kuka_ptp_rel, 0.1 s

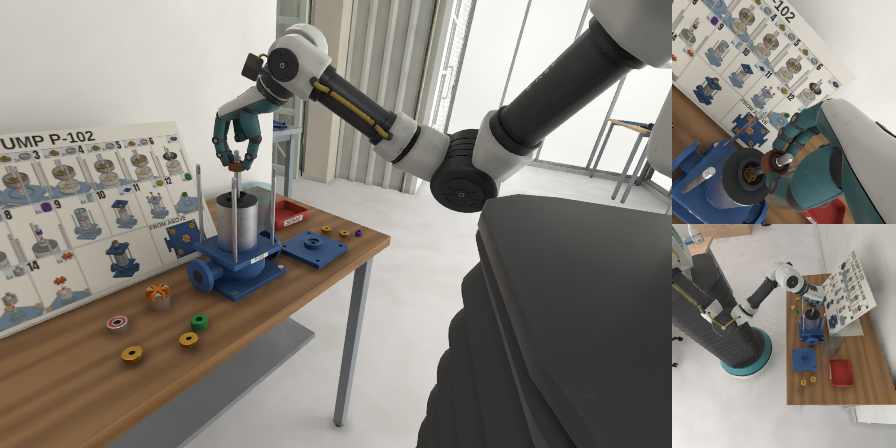R joints 17 32 104 23 -82 18, 514 -405 243, 3 0 -100, 98 -20 3, 22, tips 15 28 124, 23 66 125, 6 64 124, -10 43 56, -22 42 51. Torso joints 426. Base. Camera 218 204 435, 15 -90 -42, -97 -21 10

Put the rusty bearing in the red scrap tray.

PTP_REL {A1 0.47, A2 0.31, A3 0.52, A4 0.34, A5 -0.90, A6 0.22}
GRIP(7.2)
